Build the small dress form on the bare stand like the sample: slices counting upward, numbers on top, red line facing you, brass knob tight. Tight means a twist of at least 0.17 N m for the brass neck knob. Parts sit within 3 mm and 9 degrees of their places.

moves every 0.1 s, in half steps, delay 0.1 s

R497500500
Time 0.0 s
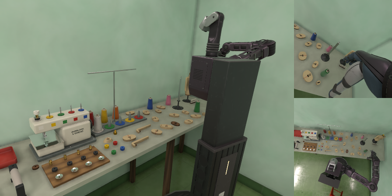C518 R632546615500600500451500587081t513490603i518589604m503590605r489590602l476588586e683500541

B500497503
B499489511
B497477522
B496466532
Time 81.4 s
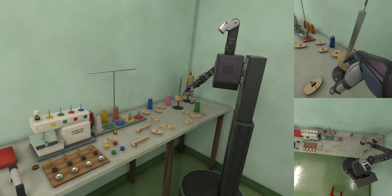C518 R601617656481588456407497536052t513495604i512583606m505536562r491535554l482533549e676533666

R501544401502430499500m500500501
R498540401500430500500
R494536402500428500500
R489530403502430499500
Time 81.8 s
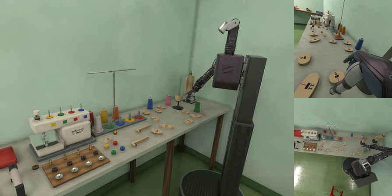C518 R602625639501588453400497494052t513495604i512583606m505536563r491534555l482533550e667538669

R482522407502430499500
R476514409500428500500
R474510416500430500500e387528501
R473508420501430502500
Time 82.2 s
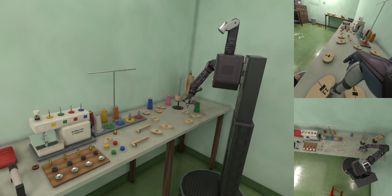C518 R600630620523588459415498447052t513495604i512583606m505536563r491534555l482533550e650546671

R471506427501430502500
R472506432500430500500
R472506434500430500500
R473508439501430502500
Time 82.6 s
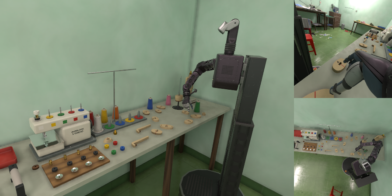C518 R595632606540588475451498413052t513495604i512583606m505536563r491534555l482533550e626551668

R474508443501430502500
R475508447500432500500
R476508449500430500500
R478510448498430501500
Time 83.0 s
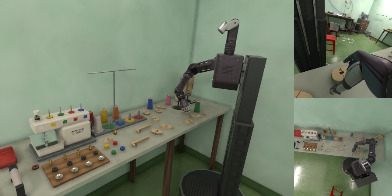C518 R590634596546589497497498400052t513495604i512583606m505536563r491534555l482533550e603555657

R480516451500432503500
R484520455501434502500
R494526468501448502500
R501528480500464500500
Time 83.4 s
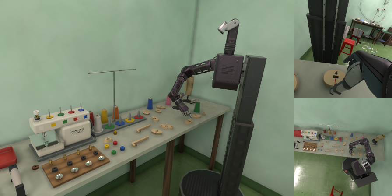C518 R586637587542589518544498410052t513495604i512583606m505536563r491534555l482533550e587560640

R503520492500482500500
hold
hold
hold
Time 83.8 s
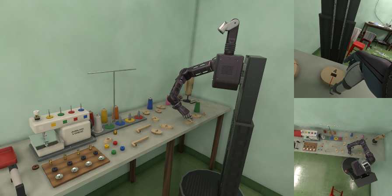C518 R585641585538589525558498419052t513495604i512583606m505536563r491534555l482533550e583563632

R511524506t499506500i500497500
R518546514500498500500
R520548514t500505500i500497500
R514532509t500505500i500497500
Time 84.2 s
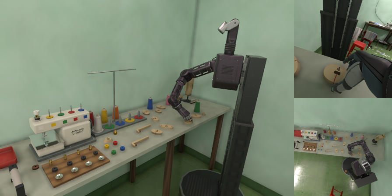C518 R588646587538589525559497419045t512501604i513580606m505536563r491534555l482533550e585565632

R508518503t500505500i500497500
R503508500502500499500t500505500i500497499
Rt500504500i500497499
R500500497503500497500t500504500i500496500
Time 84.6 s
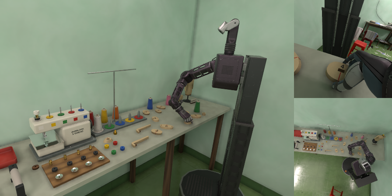C518 R589650588539589526559497419038t513505604i513576605m505536563r491534555l482533550e586568632

R500500497503500497500t500504500i500494500
R500500497503500497500i500494500
Rt500502500i500497500
Rt500508500i501492500m500500498r500500499l501500499
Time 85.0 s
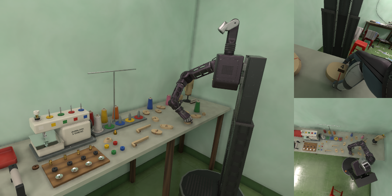C518 R589650588540587527559498419035t513507604i512572605m505536563r491534555l482533550e585568630

Rt500515499i501486500m500500497r500500497l501500498
Rt500516499i501485499
Rt501517498i501484498m500500497l501500498
R500486500500506500500m500500497r500500498l501500498
R501462507500516500500i501485499r500500498
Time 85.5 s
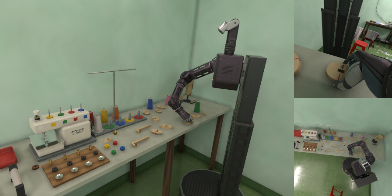C518 R589650588540587527559498419033t513508605i513571605m505536559r491534553l482533548e585568630

R499448517500532500500m500500497r500500498l500500498
R503452527500552500500
R503462534500568500500i501483498m500500497r500500498l500500498
R505474539499574498500
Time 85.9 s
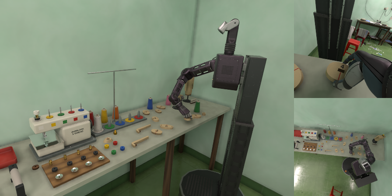C518 R589641591545588518541498409033t513509604i513572605m505536556r492534550l482533545e589562641

R503484540499574498500
R505490539500574500500m500501499r500501498l500501499
R506496537500574500500
R506498537500574500500
